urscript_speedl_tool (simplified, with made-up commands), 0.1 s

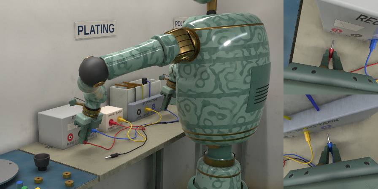R 123 528 2014, -29 95 13, 57 6 82, 13. L -228 529 1499, -27 95 17, 57 1 82, 13. Base. Camera 578, 0 22 97, 100 -1 0

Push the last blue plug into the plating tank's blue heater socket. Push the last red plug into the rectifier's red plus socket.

right: speedl(in_tool([0.004, -0.006, -0.005, 0.00, 0.00, 0.00]), a=5)
right: rq_move(255)
left: speedl(in_tool([0.000, 0.000, 0.000, 0.00, 0.00, 0.00]), a=5)
left: rq_move(255)
set_base([0.000, 0.000, 0.00])
